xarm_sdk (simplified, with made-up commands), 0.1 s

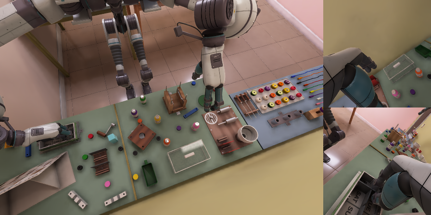R 650 -411 39, 1 8 -100, -11 99 8, 0, tips 22 47 152, 31 69 154, 6 68 153. L 723 238 300, 0 0 -100, -100 0 0, 119, tips 22 14 152, 30 -130 154, 6 -130 154. Base. Camera 957 14 767, -41 12 -91, 27 96 0
right.set_servo_cartesian([650.4, -411.3, 39.1, 175.5, 1.2, -173.7])
right.set_gripper_position(3)
right.move_thumb(21.8, 47.4, 152.5)
right.move_index(30.7, 68.6, 154.1)
right.move_middle(5.9, 67.9, 153.3)
left.set_servo_cartesian([723.4, 238.2, 300.4, -180.0, 0.0, -90.0])
left.set_gripper_position(850)
left.move_thumb(21.6, 13.6, 151.9)
left.move_index(29.9, -129.6, 153.6)
left.move_middle(5.8, -130.1, 154.5)
base.move(0.0, 0.0, 0.0)

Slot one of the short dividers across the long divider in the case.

right.set_servo_cartesian([650.3, -411.6, 37.6, 175.6, 1.1, -173.7])
right.set_gripper_position(94)
right.move_thumb(21.7, 40.9, 152.5)
right.move_index(30.8, 76.2, 154.0)
right.move_middle(5.8, 76.5, 154.4)
left.set_servo_cartesian([723.7, 238.0, 300.3, -180.0, 0.0, -90.0])
